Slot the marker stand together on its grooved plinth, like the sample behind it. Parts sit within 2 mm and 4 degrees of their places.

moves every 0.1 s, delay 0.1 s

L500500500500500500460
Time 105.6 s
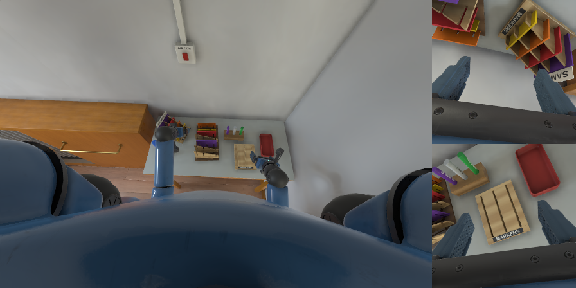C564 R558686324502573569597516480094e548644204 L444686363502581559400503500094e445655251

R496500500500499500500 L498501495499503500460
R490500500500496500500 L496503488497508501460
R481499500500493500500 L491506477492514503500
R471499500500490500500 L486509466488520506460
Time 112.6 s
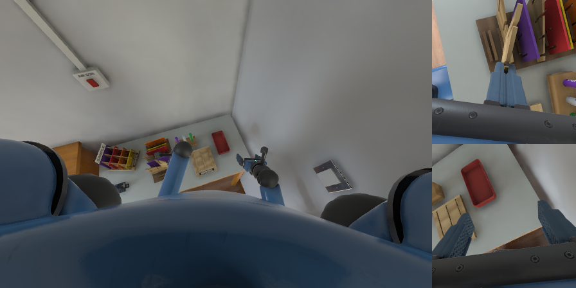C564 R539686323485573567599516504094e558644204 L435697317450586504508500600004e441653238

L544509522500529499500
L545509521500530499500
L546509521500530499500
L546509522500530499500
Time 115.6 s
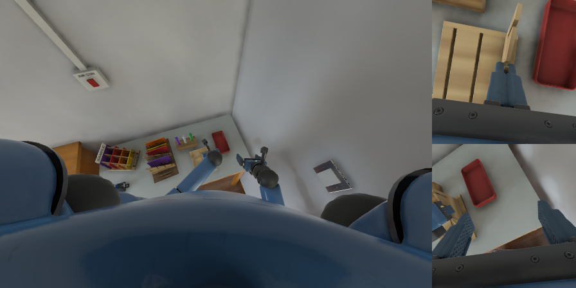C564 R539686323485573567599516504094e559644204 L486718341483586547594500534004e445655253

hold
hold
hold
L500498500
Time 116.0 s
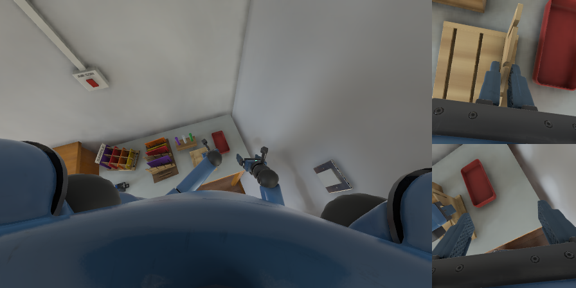C564 R539686323485573567599516504094e558644204 L486718340483586547594500534016e445655252

L500490500
L500480500
L499465499500499500500
L494455498500496500506
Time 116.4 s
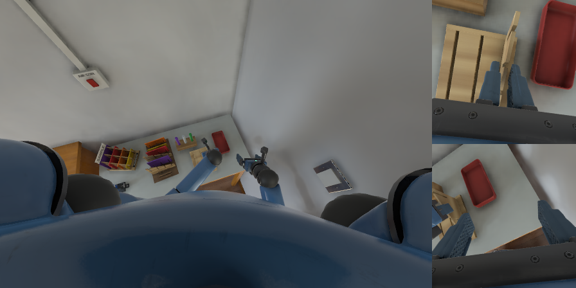C564 R539686323485573567599516504094e558644204 L486713340483586547594500534016e445655252

L478462494499487500500
L462476489499477500500
L453490486500472500500
L449500486500470501500
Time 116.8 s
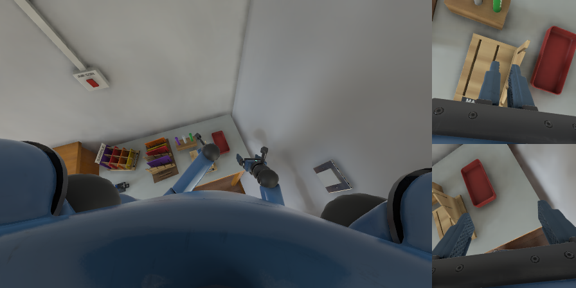C564 R539686323485573567599516504094e558644204 L477698338475587543586500551022e443655250

L448504485500469501500
L450503484500469501500
L450503484500469501500
L451504484500469501500
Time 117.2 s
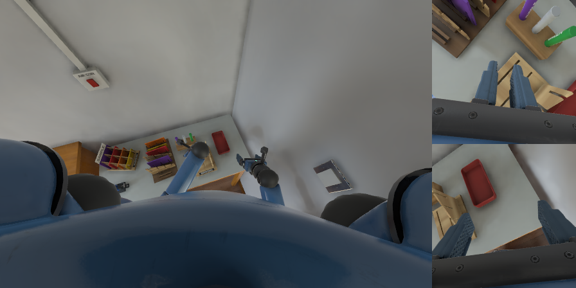C564 R539686323485573567599516504094e558644204 L455698331459587527554500584022e441654245

L451504483500469500500
L451503483500469500500
L452503483499469501500
L453504484499470501500
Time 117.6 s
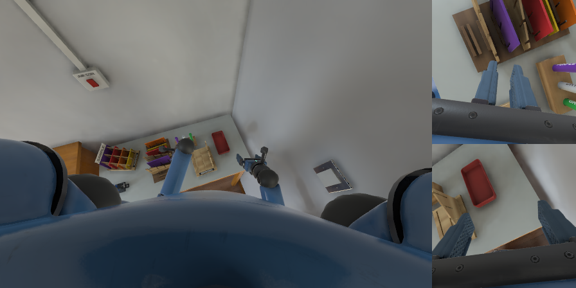C564 R539686323485573567599516504094e558644204 L434699324451587506511499599022e443654243

L458503486500472501500
L464502487500476501500
L475502491500483501500
L485501495500490500500
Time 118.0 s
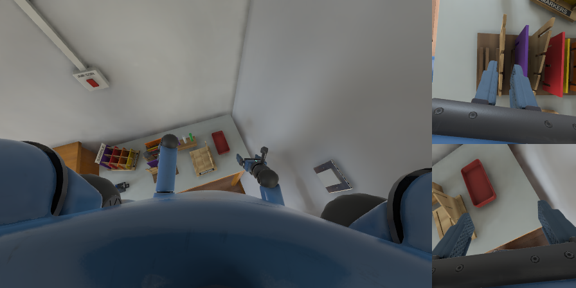C564 R539686323485573567599516504094e558644204 L415701317453587485470500595022e446654246

L493500497500495500500
hold
L500500500
hold
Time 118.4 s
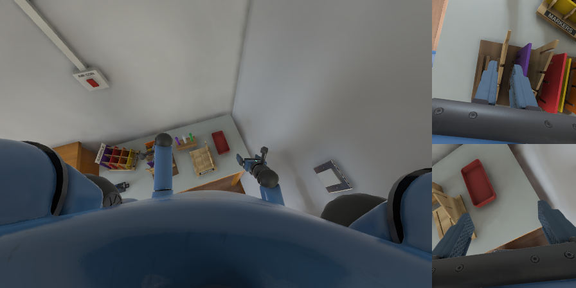C564 R539686323485573567599516504094e558644204 L411701316455587481460500592022e446654248

hold
hold
L500511500
L500523500
L500531500
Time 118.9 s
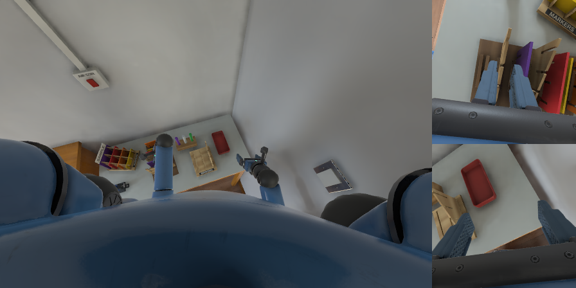C564 R539686323485573567599516504094e558644204 L411705316454587480461500592022e446654248

L500533501
L500527500500500500500
L500517500
L500508500
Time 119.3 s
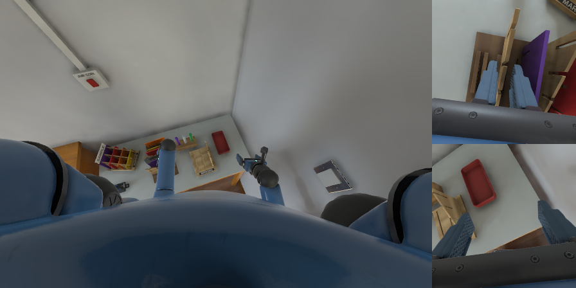C564 R539686323485573567599516504094e558644204 L411717316454587480460500592022e446655249

hold
hold
L501499500500500500478
hold
hold
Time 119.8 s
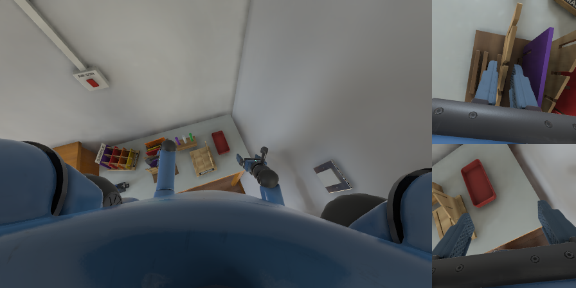C564 R539686323485573567599516504094e558644204 L411718316454587480460500592022e446655249

hold
hold
hold
hold
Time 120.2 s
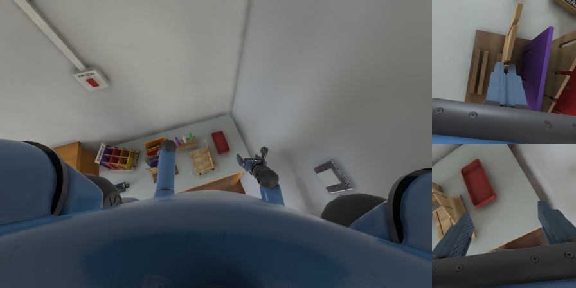C564 R539686323485573567599516504094e558644204 L412718316454587480460500592004e446655249

hold
L500489500
L501478501500502500500
L511468504500509500500
L522461507500517500500
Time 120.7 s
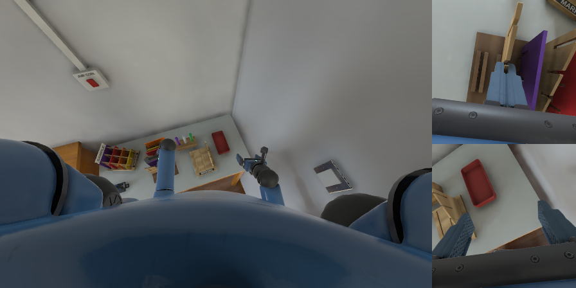C564 R539686323485573567599516504094e558644204 L412714316454587481462500592004e446655248

L530461509500523500500
L534464511500526500500
L536468512499527500500
L537474513499528500500
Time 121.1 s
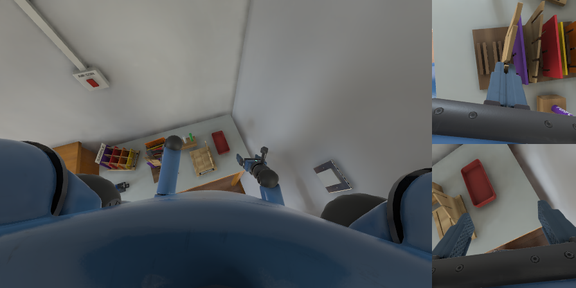C564 R539686323485573567599516504094e558644204 L424697320450587497493500600004e444654243

L538485513500530500500
L540497513500530500500
L541510513500530500500
L541519513500530500500
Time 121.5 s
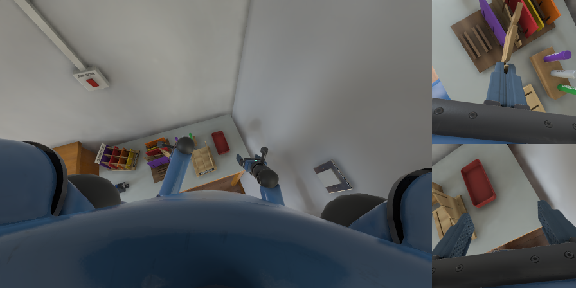C564 R539686323485573567599516504094e558644204 L441690326453587518536500593004e441654242

L541523512500530499500
L541524512500530499500
L541525512500530499500
L541525511500529499500
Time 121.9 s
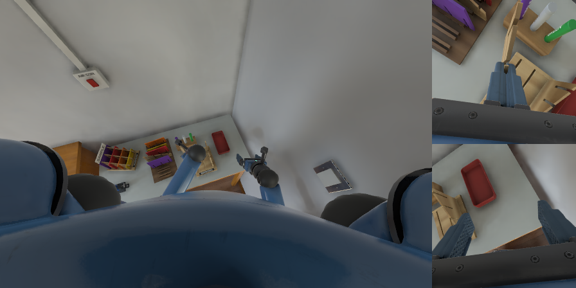C564 R539686323485573567599516504094e558644204 L458699332465586536573501569004e439654241

L536526509500525499500
L528527506500519499500
L516524504500511499500
L506517502500505500500
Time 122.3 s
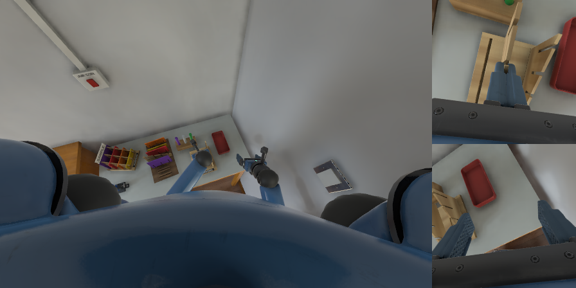C564 R539686323485573567599516504094e558644204 L473710335481587546593500538004e439654243

L501509500
hold
hold
hold
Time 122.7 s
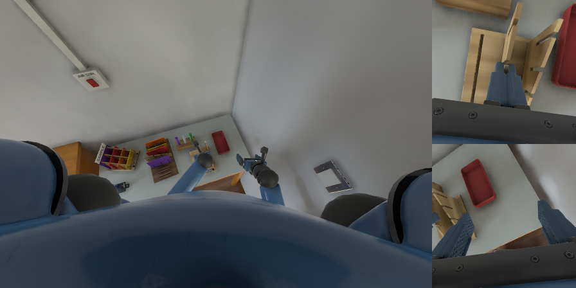C564 R539686323485573567599516504094e558644204 L475715336483587547594500534004e439654244

L500501500499500499500
L501503500498499499500
L500503500498499499500
L500503500
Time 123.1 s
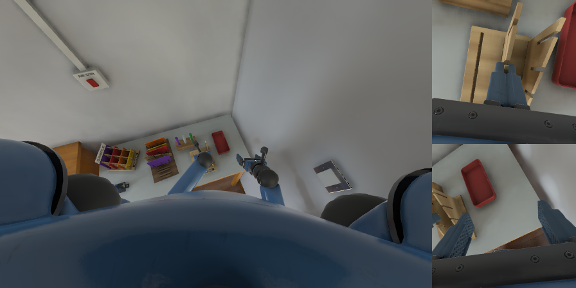C564 R539686323485573567599516504094e558644204 L475716336483588545594500535004e440654244

L500502501
L499501502
L499502501501500500500
L500504500
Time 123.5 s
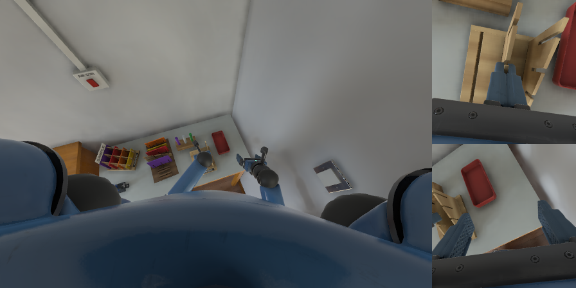C564 R539686323485573567599516504094e558644204 L475716336484588544594500535004e440654245

L500505499502500501500
L500506499
L500505499
L500504499500500500500
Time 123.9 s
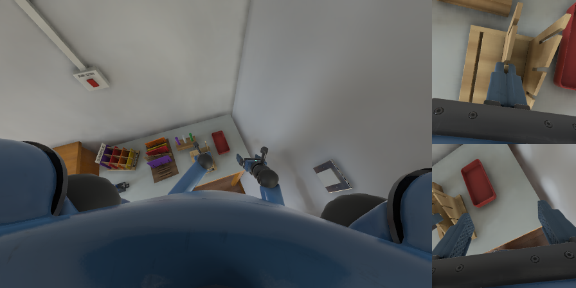C564 R539686323485573567599516504094e558644204 L475718336483587547594500535004e439654244

hold
hold
L500502499500500500510
L500501499500500500512
L500500499
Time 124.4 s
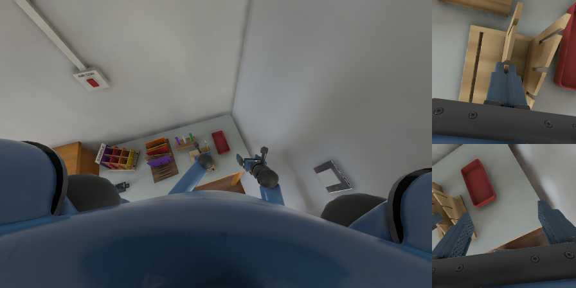C564 R539686323485573567599516504094e558644204 L475718336483587547594500535004e439654244

hold
hold
L500498500
L500490500
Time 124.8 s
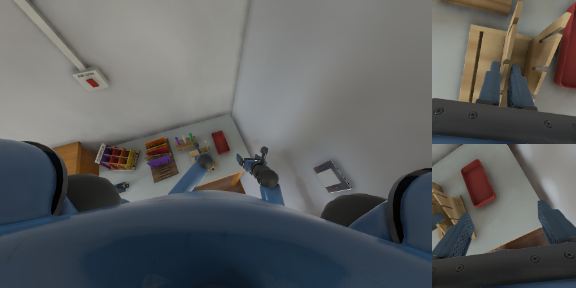C564 R539686323485573567599516504094e558644204 L475718336483587547594500535016e439654244

L499479500
L494464500500497500500
L486455501500492500506
L470467501500481500500
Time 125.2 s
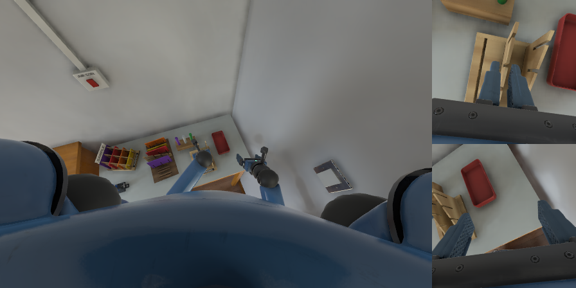C564 R539686323485573567599516504094e558644204 L473706336481587546593500538016e439654243

L455484501500471500500
L447495501500466500500
L446500500500465501500
L446502499499465501500
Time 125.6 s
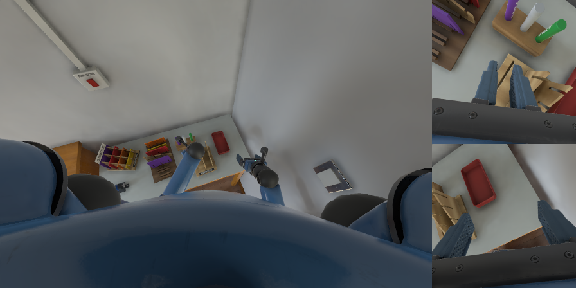C564 R539686323485573567599516504094e558644204 L454699336464587534569499573022e441654243

L446502499500465501500
L447502499500465501500
L448503498500465501500
L448502498500465500500
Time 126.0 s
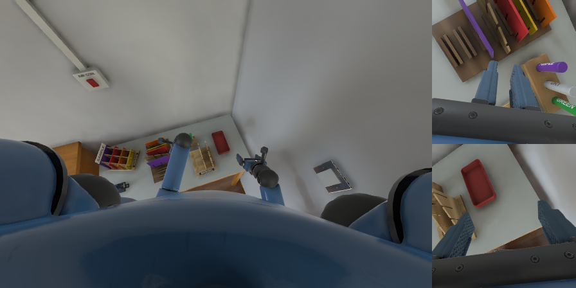C564 R539686323485573567599516504094e558644204 L431700335452587511523500597022e444655249

L449502499500466500500
L454502499500469501500
L461501499499473501500
L473501499499481501500
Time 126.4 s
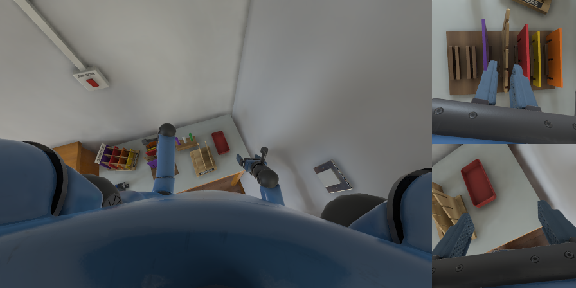C564 R539686323485573567599516504094e558644204 L410701334452587488475500597022e445654260

L484500499500489501500
L492500499500495500500
L497499500500498500500
hold
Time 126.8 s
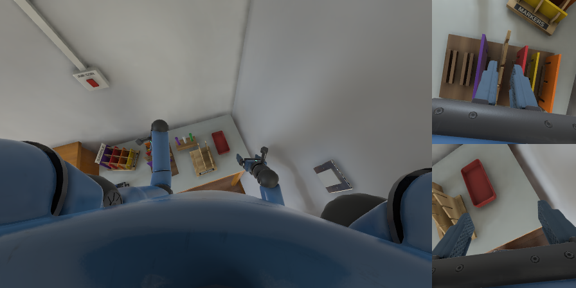C564 R539686323485573567599516504094e558644204 L403701334455587480461501592022e443653267

L501500500
L501502500
L500511500
L500522500
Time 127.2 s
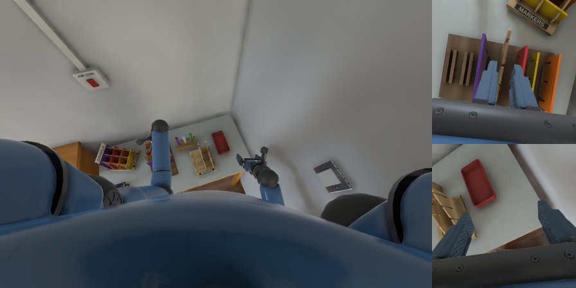C564 R539686323485573567599516504094e558644204 L404702334454587480460500592022e443653267

L500531500
L500534501
L500527500
L500516500
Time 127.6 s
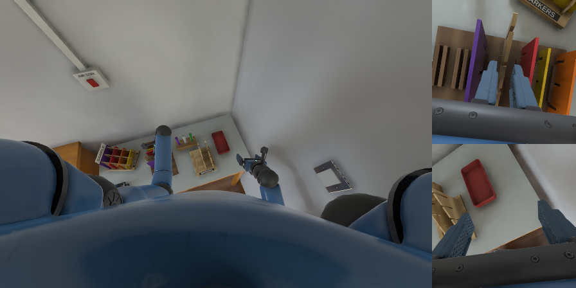C564 R539686323485573567599516504094e558644204 L404715334454587480460501592022e443653268

L501507500501501500500
hold
hold
L500500500500500500478
